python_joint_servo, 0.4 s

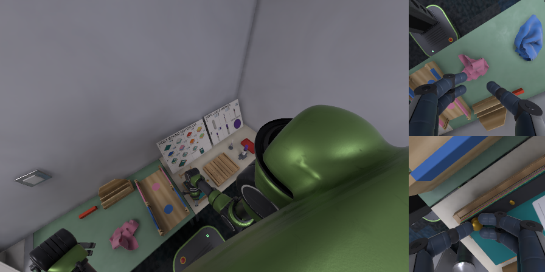R joints -2 -3 74 19 -105 30, 349 -178 805, 1 -1 -100, 88 -48 1, 7, tips 0 -14 128, 12 11 131, -12 11 131. L joints 13 -11 129 -26 -87 -143, 402 341 1085, 0 0 -100, 57 82 0, 32, tips 0 25 145, 12 -24 147, -12 -24 147. Torso joints 813. Base. Head -39 50. Camera 92 -48 1814, 50 -40 -77, -62 -78 0
right.servo_j([-0.035, -0.053, 1.286, 0.336, -1.832, 0.519])
right.gripper.move(0.007)
right.move_thumb(0.000, -0.014, 0.128)
right.move_index(0.012, 0.011, 0.131)
right.move_middle(-0.012, 0.011, 0.131)
left.servo_j([0.220, -0.189, 2.253, -0.450, -1.512, -2.502])
left.gripper.move(0.032)
left.move_thumb(0.000, 0.025, 0.145)
left.move_index(0.012, -0.024, 0.147)
left.move_middle(-0.012, -0.024, 0.147)
torso.move(0.813)
base.move(0.000, 0.000, 0.000)
head.move(-0.675, 0.873)

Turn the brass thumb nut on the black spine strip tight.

right.servo_j([0.094, -0.220, 1.444, 0.725, -1.307, 1.341])
right.gripper.move(0.000)
right.move_thumb(0.000, -0.010, 0.127)
right.move_index(0.012, 0.006, 0.128)
right.move_middle(-0.012, 0.006, 0.128)
left.servo_j([0.220, -0.187, 2.250, -0.450, -1.512, -2.502])
